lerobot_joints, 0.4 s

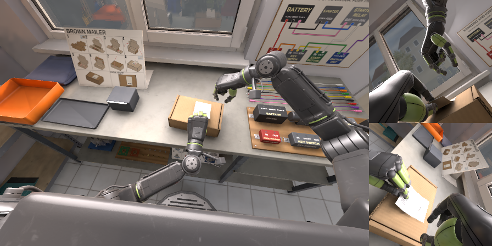R joints 58 36 -51 93 76 -73 -32, 525 -112 152, 13 -4 -99, 27 96 -1, 12, tips 15 28 125, 15 66 125, 6 44 74, -10 40 66, -22 39 60. L joints 8 8 -58 99 95 54 -92, 468 -38 97, 88 -7 -47, -47 4 -88, 0, tips 15 -42 125, 17 -54 125, 6 -44 68, -10 -41 61, -21 -40 55. Torso joints 396. Base. Head 6 56. Camera 93 5 593, 56 6 -83, 10 -100 0
{"right_j1.pos": 58.3, "right_j2.pos": 35.7, "right_j3.pos": -51.3, "right_j4.pos": 93.5, "right_j5.pos": 76.4, "right_j6.pos": -73.2, "right_j7.pos": -31.7, "right_grip.pos": 12, "right_thumb_x.pos": 15.0, "right_thumb_y.pos": 27.8, "right_thumb_z.pos": 124.6, "right_index_x.pos": 15.0, "right_index_y.pos": 65.9, "right_index_z.pos": 125.4, "right_middle_x.pos": 6.3, "right_middle_y.pos": 43.5, "right_middle_z.pos": 74.1, "right_ring_x.pos": -9.7, "right_ring_y.pos": 39.9, "right_ring_z.pos": 66.1, "right_little_x.pos": -21.7, "right_little_y.pos": 39.1, "right_little_z.pos": 59.6, "left_j1.pos": 8.1, "left_j2.pos": 8.0, "left_j3.pos": -58.3, "left_j4.pos": 99.4, "left_j5.pos": 94.9, "left_j6.pos": 54.0, "left_j7.pos": -91.6, "left_grip.pos": 0, "left_thumb_x.pos": 15.1, "left_thumb_y.pos": -42.3, "left_thumb_z.pos": 124.6, "left_index_x.pos": 16.7, "left_index_y.pos": -53.8, "left_index_z.pos": 125.4, "left_middle_x.pos": 6.2, "left_middle_y.pos": -43.6, "left_middle_z.pos": 68.1, "left_ring_x.pos": -9.7, "left_ring_y.pos": -40.8, "left_ring_z.pos": 60.6, "left_little_x.pos": -21.2, "left_little_y.pos": -40.3, "left_little_z.pos": 55.2, "t1.pos": 395.7, "forward.pos": 0.0, "left.pos": 0.0, "turn_left.pos": 0.0, "pan.pos": 5.6, "tilt.pos": 55.8}

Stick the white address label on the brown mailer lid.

{"right_j1.pos": 58.2, "right_j2.pos": 29.7, "right_j3.pos": -54.2, "right_j4.pos": 91.5, "right_j5.pos": 71.5, "right_j6.pos": -71.5, "right_j7.pos": -28.6, "right_grip.pos": 13, "right_thumb_x.pos": 14.6, "right_thumb_y.pos": 27.9, "right_thumb_z.pos": 124.7, "right_index_x.pos": 14.8, "right_index_y.pos": 66.4, "right_index_z.pos": 125.4, "right_middle_x.pos": 6.4, "right_middle_y.pos": 43.5, "right_middle_z.pos": 73.2, "right_ring_x.pos": -9.7, "right_ring_y.pos": 39.9, "right_ring_z.pos": 66.2, "right_little_x.pos": -21.4, "right_little_y.pos": 39.2, "right_little_z.pos": 58.8, "left_j1.pos": 8.2, "left_j2.pos": 8.0, "left_j3.pos": -58.3, "left_j4.pos": 99.4, "left_j5.pos": 94.9, "left_j6.pos": 54.0, "left_j7.pos": -91.7, "left_grip.pos": 0, "left_thumb_x.pos": 16.5, "left_thumb_y.pos": -47.1, "left_thumb_z.pos": 122.9, "left_index_x.pos": 17.0, "left_index_y.pos": -49.9, "left_index_z.pos": 123.8, "left_middle_x.pos": 6.2, "left_middle_y.pos": -43.6, "left_middle_z.pos": 68.4, "left_ring_x.pos": -9.8, "left_ring_y.pos": -40.9, "left_ring_z.pos": 60.2, "left_little_x.pos": -21.1, "left_little_y.pos": -39.7, "left_little_z.pos": 55.6, "t1.pos": 395.7, "forward.pos": -0.1, "left.pos": 0.0, "turn_left.pos": 0.0, "pan.pos": 5.8, "tilt.pos": 55.8}
